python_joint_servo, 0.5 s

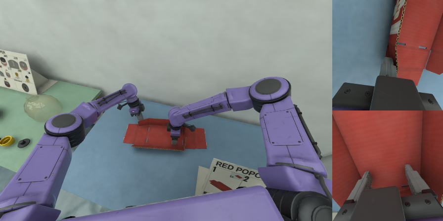R joints 101 26 49 104 -71 -62 12, 443 -108 15, 0 0 -100, 98 -22 0, 80. L joints 82 11 72 46 -35 -95 -42, 568 84 36, -30 -17 -94, -94 21 26, 0. Torso joints 827. Base. Head -8 52. Camera 122 -12 686, 61 -9 -79, -14 -99 0
right.servo_j([1.759, 0.457, 0.857, 1.808, -1.246, -1.080, 0.218])
right.gripper.move(0.080)
left.servo_j([1.425, 0.195, 1.251, 0.800, -0.605, -1.665, -0.735])
left.gripper.move(0.000)
torso.move(0.827)
base.move(0.000, 0.000, 0.000)
head.move(-0.140, 0.908)

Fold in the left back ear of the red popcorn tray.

right.servo_j([1.753, 0.453, 0.851, 1.806, -1.260, -1.073, 0.226])
left.servo_j([1.508, 0.311, 1.210, 1.252, -0.859, -1.343, -0.568])
torso.move(0.826)
head.move(-0.138, 0.907)
